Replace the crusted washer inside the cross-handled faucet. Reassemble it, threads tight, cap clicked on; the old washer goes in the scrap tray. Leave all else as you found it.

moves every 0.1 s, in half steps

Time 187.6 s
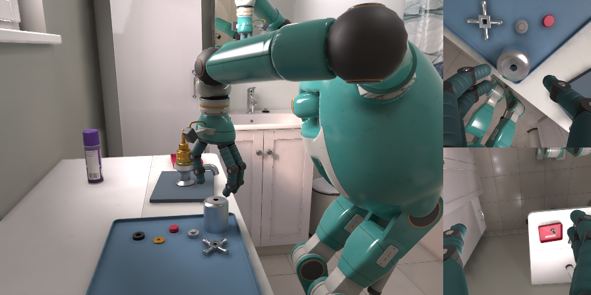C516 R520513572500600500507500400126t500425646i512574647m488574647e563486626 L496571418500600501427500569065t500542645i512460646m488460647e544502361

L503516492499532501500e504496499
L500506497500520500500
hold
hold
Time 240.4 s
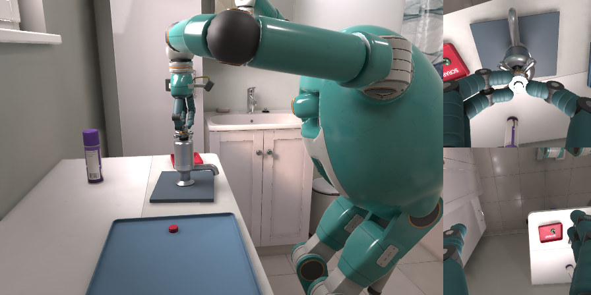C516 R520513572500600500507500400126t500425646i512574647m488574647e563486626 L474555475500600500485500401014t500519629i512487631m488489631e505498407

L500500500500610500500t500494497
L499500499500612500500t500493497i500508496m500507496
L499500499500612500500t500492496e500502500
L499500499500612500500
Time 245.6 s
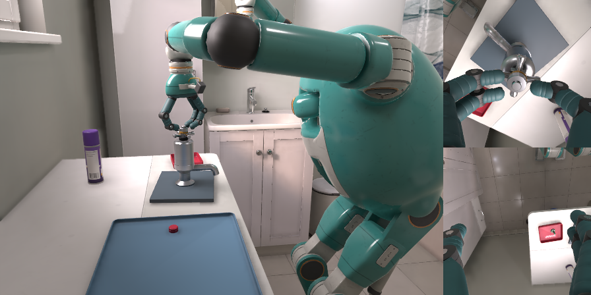C516 R520513572500600500507500400126t500425646i512574647m488574647e563486626 L474555475500600500433500425028t500523630i512478631m488478631e505500407

L500500500500390500500
L500500500499396499500
L500500500499410499500t500498500i500502500m500502500
L500500500500434500500t500495500i500505500m500505500
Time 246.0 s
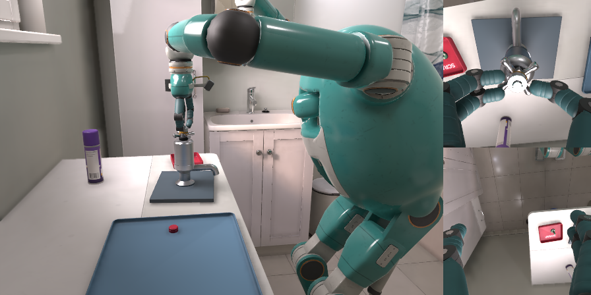C516 R520513572500600500507500400126t500425646i512574647m488574647e563486626 L474555475500600500500500400027t500522630i512479631m488479631e505498408

L500500500500460500500t500495500i500505500m500505500
L500500500500480500500t500496500i500505500m500505500
Lt500497500i500505500m500505500
Lt500502500i500505500m500505500
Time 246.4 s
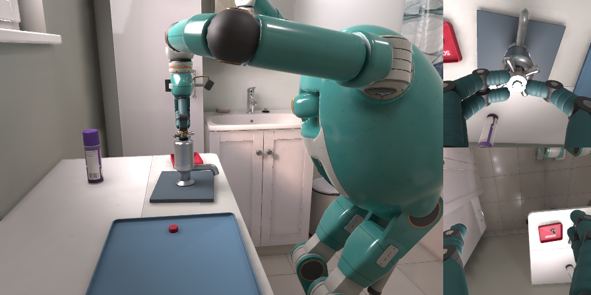C516 R520513572500600500507500400126t500425646i512574647m488574647e563486626 L474555475500600500513500401016t500518630i512485631m488485631e505498408

Li500505500m500505500
Li500501499m500505499
Li500500499m500505500
Lt500498499i500502499m500501499
Lt500491496i500507497m500505497
L501502499t500485492i500512494m500510493
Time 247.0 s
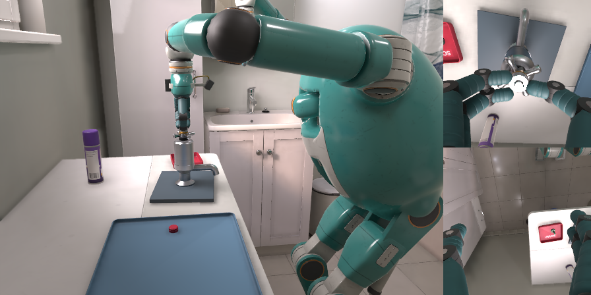C516 R520513572500600500507500400126t500425646i512574647m488574647e563486626 L474555476500600500513500401014t500519629i512486631m488489631e505498408

L501508499t500481488i500516490m500515490
L501516499
L501520499500532500500i500518490m500516490
L501520499500578500500e499510499
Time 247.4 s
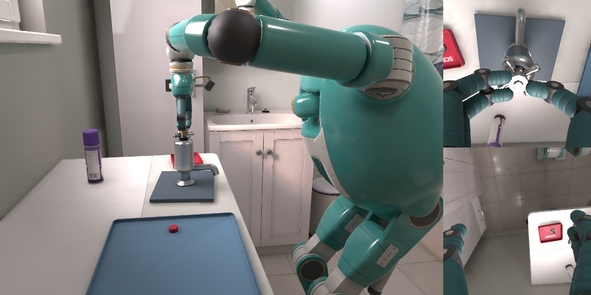C516 R520513572500600500507500400126t500425646i512574647m488574647e563486626 L474555476499600500495500400014t500518629i512486630m488489631e505498408

L501520499499604499500t500481489i500517491e499510499
L500518497499610499500
L499518499499612499500
L499518499500612500500
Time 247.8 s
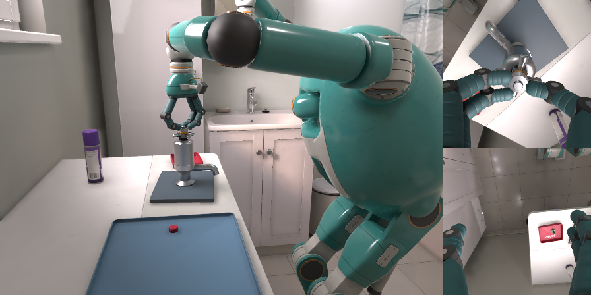C516 R520513572500600500507500400126t500425646i512574647m488574647e563486626 L474555476499600500423500436014t500518629i512486630m488488631e505499408

L499518499500612500500
L499518499499612499500
L499518499499612499500
L500518500500612500500
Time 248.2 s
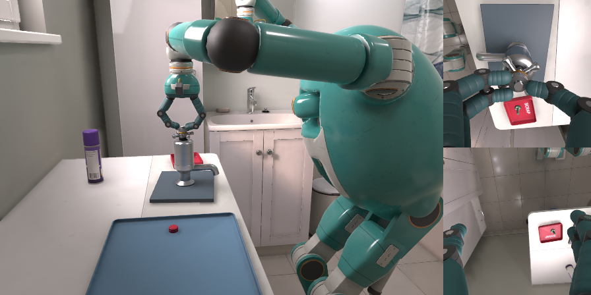C516 R520513572500600500507500400126t500425646i512574647m488574647e563486626 L474555475499600500401499514014t500518629i512486630m488488631e505501408

L500518500500612500500
L500518500499610499500
L500518500499612499500e499508501
L499518501500612500500
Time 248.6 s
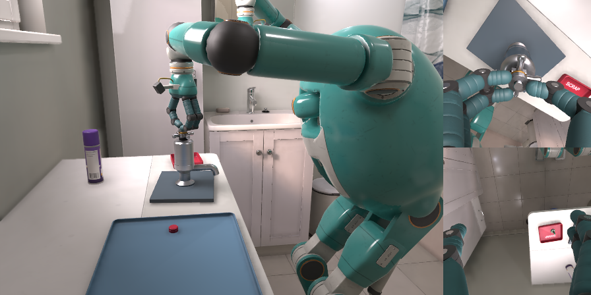C516 R520513572500600500507500400126t500425646i512574647m488574647e563486626 L474555475499600500443500582014t500518629i512486630m488488631e505502407

L499518501500612500500
L500518503499614499500
L500518503499614499500
L500518503500612497500
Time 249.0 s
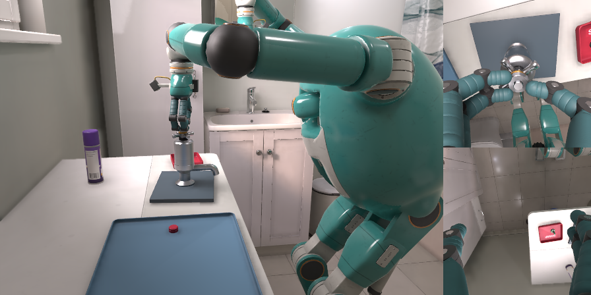C516 R520513572500600500507500400126t500425646i512574647m488574647e563486626 L474555475499600500513500599014t500518629i512486630m488488631e505504407

L500518503500612497500
L501518504499610499500
L503518503499612499500
L503518503499612499500
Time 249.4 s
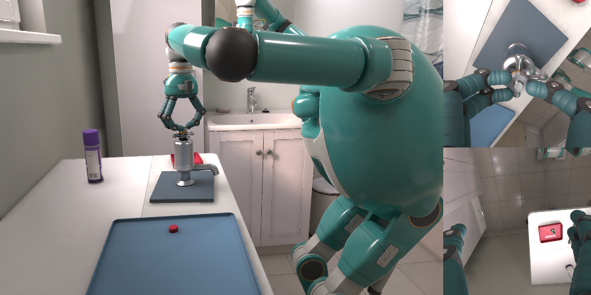C516 R520513572500600500507500400126t500425646i512574647m488574647e563486626 L474555475499600500588501548014t500518629i512486630m488488631e504505407

L503518503499614499500e500506500
L503518503499612499500
L504518502499612499500
L504518502499612499500
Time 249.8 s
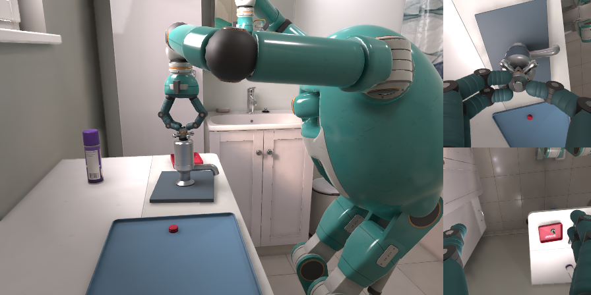C516 R520513572500600500507500400126t500425646i512574647m488574647e563486626 L474555475499600500597501477014t500518629i512486630m488488631e504505408

L503518500499612499500
L503518500499612499500
L503518500499580499500
L504518499499534499500
